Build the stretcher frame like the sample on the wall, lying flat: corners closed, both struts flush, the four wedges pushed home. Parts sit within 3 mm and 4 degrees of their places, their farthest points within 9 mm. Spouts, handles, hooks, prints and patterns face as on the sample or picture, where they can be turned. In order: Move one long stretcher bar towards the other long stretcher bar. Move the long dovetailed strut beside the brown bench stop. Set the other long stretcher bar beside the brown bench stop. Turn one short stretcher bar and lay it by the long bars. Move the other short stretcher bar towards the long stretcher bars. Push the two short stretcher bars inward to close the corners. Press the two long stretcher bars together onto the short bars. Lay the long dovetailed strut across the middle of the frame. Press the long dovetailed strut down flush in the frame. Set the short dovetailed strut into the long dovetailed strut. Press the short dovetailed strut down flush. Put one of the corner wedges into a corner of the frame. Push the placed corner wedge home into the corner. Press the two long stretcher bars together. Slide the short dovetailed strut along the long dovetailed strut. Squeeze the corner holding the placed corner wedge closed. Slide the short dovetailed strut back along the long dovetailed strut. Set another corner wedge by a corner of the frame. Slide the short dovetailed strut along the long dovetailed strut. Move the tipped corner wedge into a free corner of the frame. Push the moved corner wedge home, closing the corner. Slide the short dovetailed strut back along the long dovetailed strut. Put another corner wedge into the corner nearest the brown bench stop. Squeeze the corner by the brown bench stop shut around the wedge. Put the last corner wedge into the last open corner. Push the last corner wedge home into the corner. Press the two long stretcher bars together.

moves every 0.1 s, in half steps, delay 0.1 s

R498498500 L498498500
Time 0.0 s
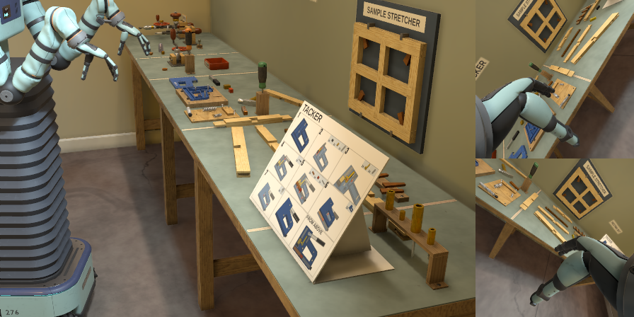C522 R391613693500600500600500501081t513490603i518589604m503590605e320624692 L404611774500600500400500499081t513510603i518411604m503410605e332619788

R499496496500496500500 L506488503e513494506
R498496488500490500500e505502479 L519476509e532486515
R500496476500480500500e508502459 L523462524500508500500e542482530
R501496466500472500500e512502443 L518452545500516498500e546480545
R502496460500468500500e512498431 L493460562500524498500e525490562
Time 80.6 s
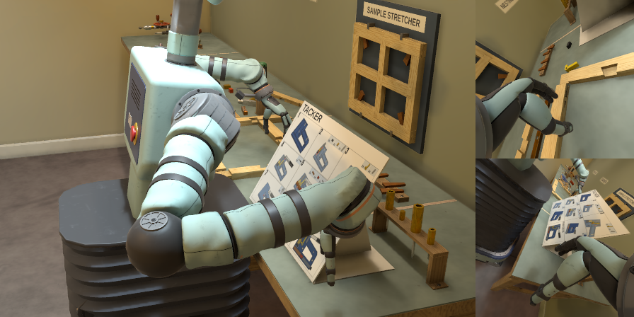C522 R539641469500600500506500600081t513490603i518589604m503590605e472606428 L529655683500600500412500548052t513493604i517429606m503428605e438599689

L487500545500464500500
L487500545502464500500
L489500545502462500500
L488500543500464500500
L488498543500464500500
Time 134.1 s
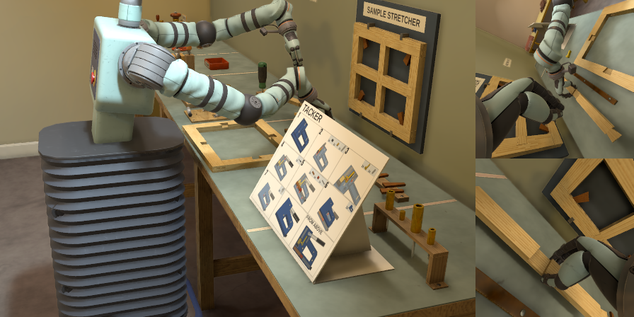C522 R568661715500600500596500528026t512519604i516558605m503558605e504624646 L550617749525597507476500597000t509465603i517459605m503458606e467595781

hold
Rt501529490m501490497
hold
hold
B492500500
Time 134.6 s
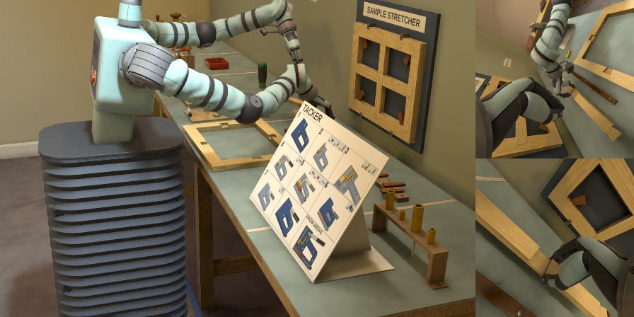C522 R568659715500600500596500528026t511519604i516558605m503558605e504624646 L550617749525597507476500597000t509465603i517459605m503458606e467595781

B478500500
R491490495502500498500 B464500501
B453499501
B445499501
B443500501
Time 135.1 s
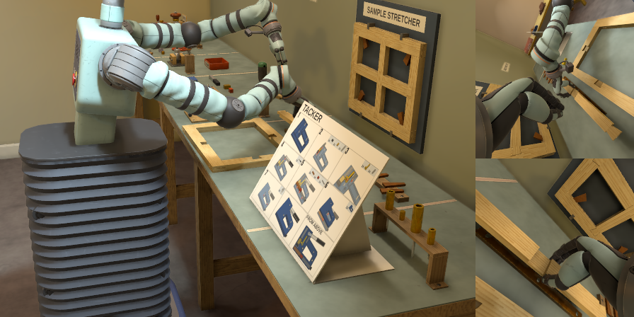C522 R554660711500600500596500528026t510519604i516557605m503558605e491625641 L536617745525597507476500597000t509465603i517459605m503458606e453595778

B446500501
B454499501
B465499500
B480500500
hold
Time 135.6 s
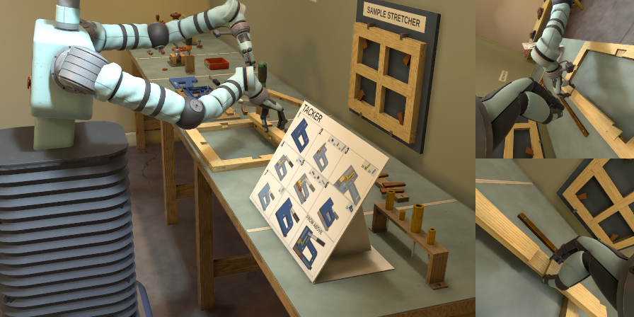C522 R527659702500600501596499528026t510519604i516557605m503558605e465624634 L508616737525596507476500597000t509465603i517459605m503458606e428595768

hold
Rt504529489
hold
hold
hold
